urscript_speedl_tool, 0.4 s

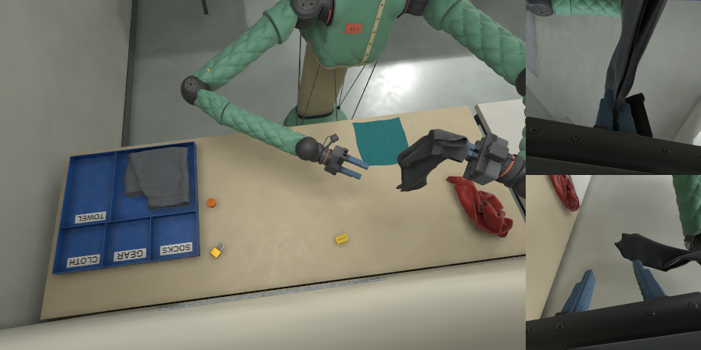R 330 918 383, 91 5 -42, 12 -98 16, 56. L 424 595 326, -85 0 52, -52 0 -85, 4. Base. Camera 1237, -2 93 37, 100 2 0

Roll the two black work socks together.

speedl(in_tool([-0.004, -0.016, -0.002, 0.04, -0.02, -1.69]), a=5) # right
rq_move(125) # right
speedl(in_tool([-0.001, -0.001, 0.000, 0.00, 0.00, 0.00]), a=5) # left
rq_move(255) # left
set_base([0.000, 0.000, 0.000])
